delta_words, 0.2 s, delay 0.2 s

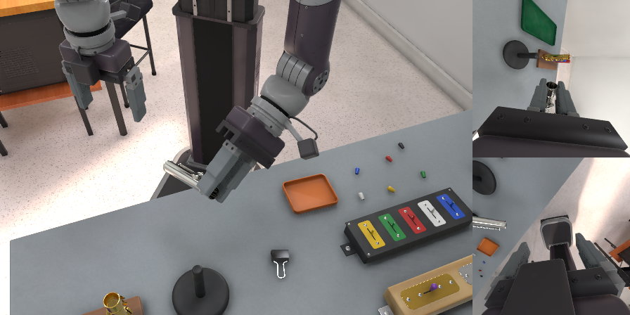R -209 458 524, 0 100 0, -95 0 31, 94. L -30 491 371, -60 57 -57, -59 -79 -17, 21. Camera 691, 1 75 66, 100 -1 0

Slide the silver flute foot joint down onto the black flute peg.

R right 0 tipaway 0 L left 8 up 29 near 37 tipnear 24 cw 18 tipright 7 close 21
